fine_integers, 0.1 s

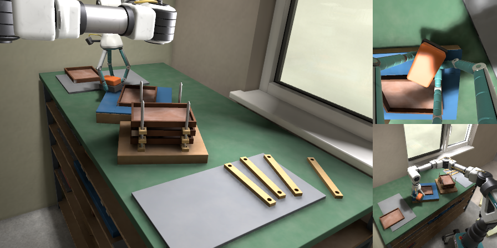R 571 -337 859, -4 -8 -100, 85 -53 0, 34, tips 0 -46 199, 8 10 194, -3 10 194. Base. Camera -606 -572 1290, 90 -4 -44, -1 -100 8
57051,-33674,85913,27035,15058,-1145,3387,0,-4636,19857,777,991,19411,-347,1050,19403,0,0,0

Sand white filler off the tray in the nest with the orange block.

59525,-33137,85954,27041,15051,-1195,1905,0,-930,19082,279,-1089,18801,-589,-1452,18892,-6,-9,-3
